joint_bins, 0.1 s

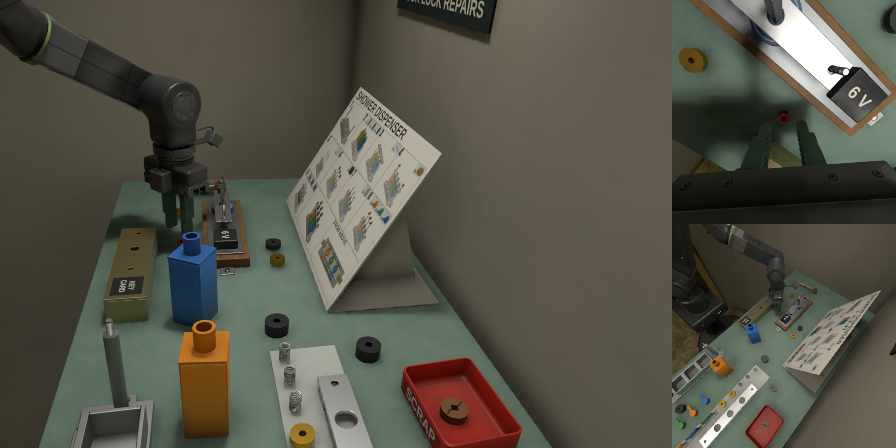R joints -38 40 80 0 60 -6, 513 273 50, 0 0 -100, 69 -72 0, 29. Torso joints 409. Camera 551 -613 498, 25 86 -45, 97 -24 8

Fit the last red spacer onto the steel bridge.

128 130 129 128 124 128 68 128
